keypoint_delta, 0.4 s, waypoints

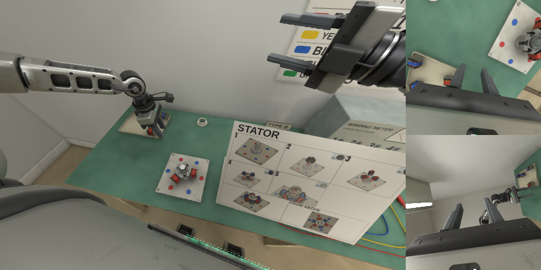R 145 84 294, -79 0 62, 0 100 0, 50. L -169 416 361, 17 99 0, 0 0 -100, 36. Base. Head 18 51. Camera 1303, 0 78 63, 100 0 0

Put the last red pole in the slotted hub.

R499501500501498499501498501 L459517564468504501459504501 B500500500
